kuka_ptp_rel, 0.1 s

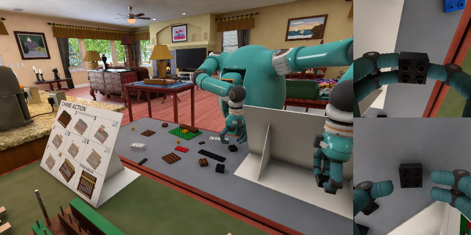R joints 91 -8 -78 63 77 -84 -70, 334 218 36, 0 0 -100, -93 36 0, 42, tips 0 -30 130, 12 29 131, -12 29 130. L joints 73 93 -85 73 -72 71 26, 422 594 106, 0 -1 -100, 85 53 -1, 26, tips 0 23 129, 12 -20 130, -12 -21 130. Torso joints 480. Base. Camera 938 722 436, -48 -81 -33, -85 52 -4

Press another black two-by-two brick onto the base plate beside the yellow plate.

R: PTP_REL {A1 -0.42, A2 -0.47, A3 -0.25, A4 -1.06, A5 -0.23, A6 0.40, A7 -0.07}
L: GRIP(11.5)
